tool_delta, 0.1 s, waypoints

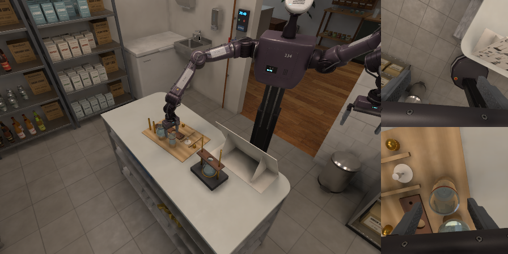R -128 962 1072, 0 100 0, -78 0 -63, 74. L 683 553 657, 0 100 0, -88 0 48, 110. Base. Camera 1087, 0 65 76, 100 0 0

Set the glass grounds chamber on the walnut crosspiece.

R500500510 L500500500500500500500 B500500500
